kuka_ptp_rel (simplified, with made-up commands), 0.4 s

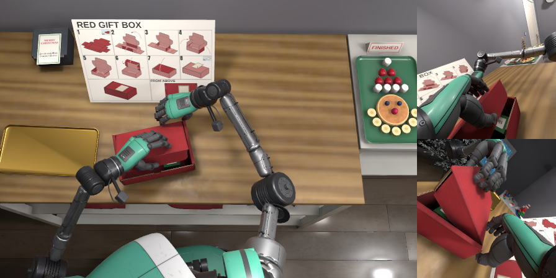R joints 65 27 -43 67 95 -81 -71, 583 -86 921, 7 22 -97, -8 97 21, 56, tips 15 11 125, 21 82 126, 4 82 125, -13 83 121, -27 85 109. L joints 29 24 -26 123 57 -59 5, 452 -37 995, 9 -59 -80, -64 58 -50, 56, tips 16 -12 124, 21 -82 126, 4 -82 125, -12 -83 121, -28 -85 109. Torso joints 242. Base. Camera 101 -121 2164, 31 -5 -95, -15 -99 0

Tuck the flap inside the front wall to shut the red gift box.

R: GRIP(55.7)
R: SET_index({index_x 0.5, index_y 0.1, index_z -1.1})
L: PTP_REL {A1 -3.70, A2 0.78, A3 -0.86, A4 0.81, A5 -1.21, A6 2.68, A7 -1.51}
L: GRIP(55.0)
L: SET_thumb({thumb_x -0.9, thumb_y 1.0, thumb_z 0.2})
